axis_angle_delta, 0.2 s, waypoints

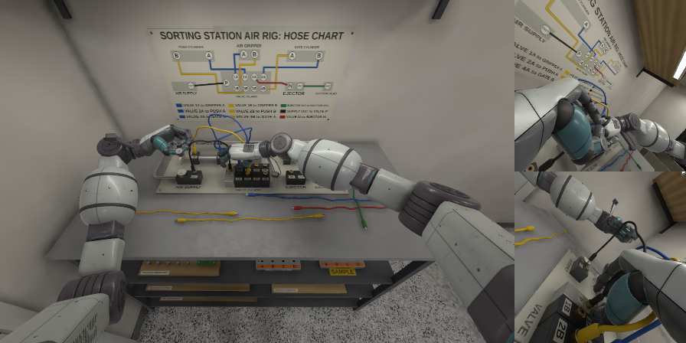R 744 109 81, 34 45 -83, -1 88 47, 31, tips 22 33 153, 34 84 154, 9 85 154. L 684 234 222, -33 -92 -20, -90 37 -21, 0, tips 24 -47 134, 28 -65 136, 9 -56 79. Base. Head 0 45. Camera 117 1 666, 71 0 -71, 0 -100 0

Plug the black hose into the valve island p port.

right position: 0.0 -0.3 -0.1; rotation: 0.91 0.30 0.29 0.6; gripper: 3.9; thumb: 0.0 -0.8 0.1; index: -0.1 0.0 0.0; middle: 0.1 0.3 0.0
left position: -1.4 -0.3 -0.4; rotation: -0.53 0.50 -0.68 0.2; gripper: 0.0; thumb: 0.4 -2.4 -1.5; index: 0.5 2.2 -1.6; middle: 0.0 0.0 0.0
base: 0.0 0.0 0.0
